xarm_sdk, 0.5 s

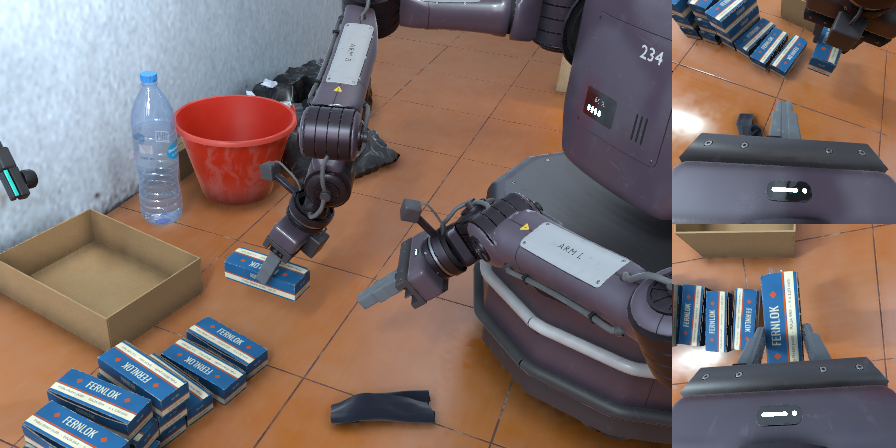R 541 -229 133, 31 -33 -89, -75 -66 -1, 50. L 445 -74 159, 64 -37 -67, -49 -87 0, 0. Camera 814 699 798, -32 -79 -52, -93 35 4
right.set_servo_cartesian([541.1, -228.6, 133.4, -179.3, -27.0, -48.7])
right.set_gripper_position(383)
left.set_servo_cartesian([444.6, -74.2, 158.9, 179.7, -47.8, -29.4])
left.set_gripper_position(0)

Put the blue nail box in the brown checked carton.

right.set_servo_cartesian([570.6, -256.0, 134.9, -179.2, -27.1, -43.1])
right.set_gripper_position(357)
left.set_servo_cartesian([444.6, -74.1, 159.0, 179.7, -47.8, -29.4])
